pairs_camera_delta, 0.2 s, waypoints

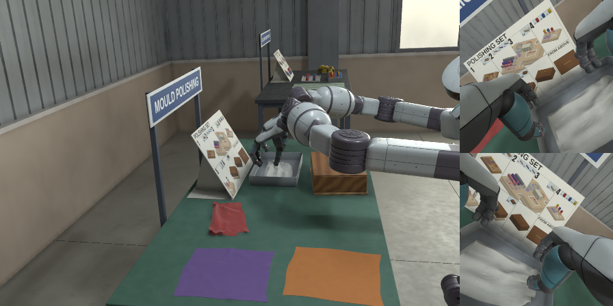R 201 -25 2059, 6 95 32, -97 -2 22, 46, tips 21 25 154, 30 91 155, 6 92 155. L 159 36 1887, 5 95 31, 97 2 -23, 46, tips 21 -25 153, 30 -91 155, 6 -91 154. Base. Camera 733, -6 -95 -31

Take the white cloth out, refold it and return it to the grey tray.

R: position x=+8 y=+0 z=+24 rotation rx=+0.1 ry=+0.1 rz=+0.1 grip=+1 thumb thumb_x=+0 thumb_y=+0 thumb_z=+0 index index_x=+0 index_y=+0 index_z=+0 middle middle_x=+0 middle_y=+0 middle_z=+0 | L: position x=+7 y=-1 z=+22 rotation rx=+0.2 ry=-0.1 rz=+0.2 grip=-1 thumb thumb_x=+0 thumb_y=+0 thumb_z=+0 middle middle_x=+0 middle_y=+1 middle_z=+0 | base forward=+0 left=+0 turn_left=+0.0
